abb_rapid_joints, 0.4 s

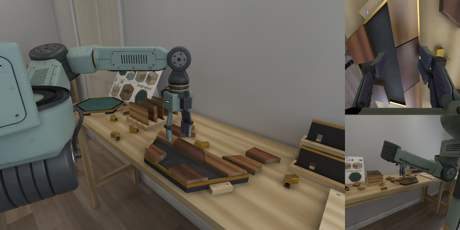R joints -68 106 79 120 70 91 -130, 629 31 79, 0 -1 -100, 97 -23 0, 60. Torso joints 579. Camera 176 -309 377, 72 58 -38, 63 -78 2
MoveAbsJ [-67.5,106.4,79.0,119.5,70.1,90.8,-130.3], vmax, fine, tool0;
g_MoveTo 59.9;
Set_torso [579.5];

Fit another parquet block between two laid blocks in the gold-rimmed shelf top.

MoveAbsJ [-81.7,100.3,76.2,117.0,74.3,97.2,-93.7], vmax, fine, tool0;
